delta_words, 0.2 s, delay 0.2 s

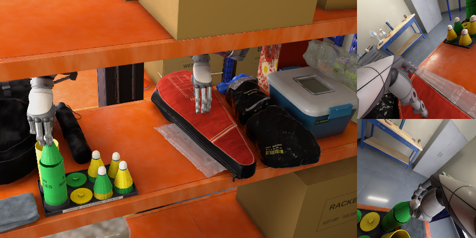R -345 797 1070, 0 100 -7, 3 -7 -100, 19, tips 15 30 134, 26 67 135, 7 64 135, -11 47 60. L 117 877 1454, 0 100 0, -15 0 99, 104, tips 9 10 133, 25 -112 135, 6 -113 135, -11 -113 131. Base. Camera 1064, 3 55 83, 100 -5 0

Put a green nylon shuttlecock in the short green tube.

R left 1 down 28 near 1 tipaway 0 close 15t500507498i500497499m500496498r500500500 L right 0t500500500m500500500r500500500 B500500500
